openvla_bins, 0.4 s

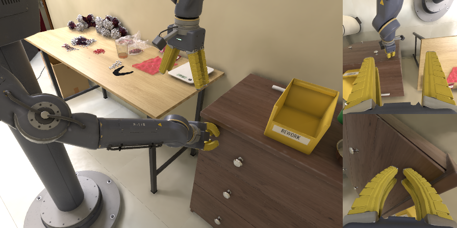R 167 95 820, 67 18 72, 15 -98 10, 12. L 35 -105 638, -3 78 62, -75 -42 50, 110. Camera 1292, 3 -79 -62

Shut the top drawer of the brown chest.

132 126 131 128 128 128 26 128 128 128 128 128 128 255
